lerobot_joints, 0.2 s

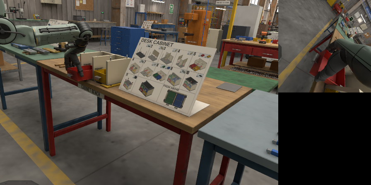R joints -5 3 94 38 -93 -99, 465 156 916, 15 4 -99, -24 97 0, 102, tips 20 -6 149, 27 115 150, 5 115 150, -16 115 146. Torso joints 836. Base. Camera 112 -996 1233, 54 77 -34, 83 -55 6
{"j1.pos": -4.6, "j2.pos": 2.5, "j3.pos": 93.7, "j4.pos": 38.1, "j5.pos": -93.3, "j6.pos": -99.1, "grip.pos": 88, "thumb_x.pos": 20.0, "thumb_y.pos": -5.9, "thumb_z.pos": 149.1, "index_x.pos": 27.4, "index_y.pos": 115.3, "index_z.pos": 150.5, "middle_x.pos": 5.3, "middle_y.pos": 114.6, "middle_z.pos": 150.3, "ring_x.pos": -16.0, "ring_y.pos": 114.7, "ring_z.pos": 146.2, "t1.pos": 836.2, "forward.pos": 0.0, "left.pos": 0.0, "turn_left.pos": 0.0}

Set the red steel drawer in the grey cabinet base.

{"j1.pos": -4.9, "j2.pos": 5.2, "j3.pos": 90.4, "j4.pos": 38.1, "j5.pos": -92.3, "j6.pos": -99.5, "grip.pos": 75, "thumb_x.pos": 18.8, "thumb_y.pos": 32.1, "thumb_z.pos": 151.2, "index_x.pos": 28.0, "index_y.pos": 95.8, "index_z.pos": 152.4, "middle_x.pos": 5.0, "middle_y.pos": 97.0, "middle_z.pos": 149.7, "ring_x.pos": -16.3, "ring_y.pos": 107.5, "ring_z.pos": 146.2, "t1.pos": 836.3, "forward.pos": -0.1, "left.pos": 0.0, "turn_left.pos": 0.0}
